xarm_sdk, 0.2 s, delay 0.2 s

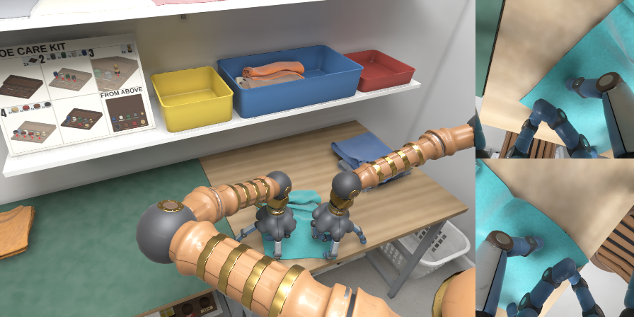R 573 11 22, 2 5 -100, -95 30 0, 55, tips 0 -37 179, 139 0 161, 0 37 179, 22 0 137. L 631 171 22, -2 -5 -100, 95 -30 0, 55, tips 0 37 179, 140 0 161, 0 -37 179, 23 0 138. Base. Camera 85 512 920, 72 -27 -64, -35 -94 1
right.set_servo_cartesian([572.9, 10.6, 21.5, -179.8, 3.1, -107.4])
right.set_gripper_position(239)
right.move_thumb(0.0, -37.2, 178.9)
right.move_index(138.6, -0.2, 161.3)
right.move_middle(0.0, 37.4, 179.0)
right.move_ring(22.2, -0.2, 137.3)
left.set_servo_cartesian([631.3, 170.6, 21.9, -179.9, 2.9, 72.4])
left.set_gripper_position(238)
left.move_thumb(0.0, 37.1, 179.1)
left.move_index(139.7, 0.0, 161.0)
left.move_middle(-0.3, -37.1, 179.1)
left.move_ring(22.8, 0.1, 137.5)
base.move(0.0, 0.0, 0.0)

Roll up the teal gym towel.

right.set_servo_cartesian([572.8, 10.7, 19.8, -179.8, 3.1, -107.4])
right.set_gripper_position(238)
right.move_thumb(0.0, -37.2, 178.6)
right.move_index(139.7, -0.2, 160.3)
right.move_middle(0.0, 37.6, 179.0)
right.move_ring(22.1, -0.2, 137.5)
left.set_servo_cartesian([631.2, 170.7, 18.1, -179.9, 2.9, 72.4])
left.move_thumb(0.0, 36.9, 179.0)
left.move_index(139.8, 0.0, 161.2)
left.move_middle(-0.3, -37.5, 179.2)
left.move_ring(22.6, 0.1, 137.8)
base.move(0.0, 0.1, 0.0)
